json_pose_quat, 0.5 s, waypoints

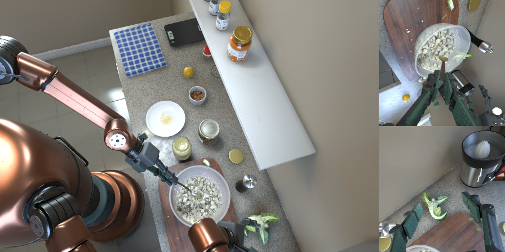R 221 -809 284, 21 -61 -77, -94 -33 0, 92. L 274 -469 261, -8 -70 -71, 41 -67 62, 12. Camera 177 -589 1156, 32 17 -93, 47 -88 1
{"right": {"position": [0.221, -0.809, 0.284], "rotation": [0.199, 0.766, -0.544, 0.278], "gripper": 0.092}, "left": {"position": [0.274, -0.469, 0.261], "rotation": [0.365, 0.906, 0.178, -0.116], "gripper": 0.012}}

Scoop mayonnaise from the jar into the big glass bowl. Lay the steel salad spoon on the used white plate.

{"left": {"position": [0.274, -0.468, 0.260], "rotation": [0.372, 0.916, 0.117, -0.094], "gripper": 0.000}}
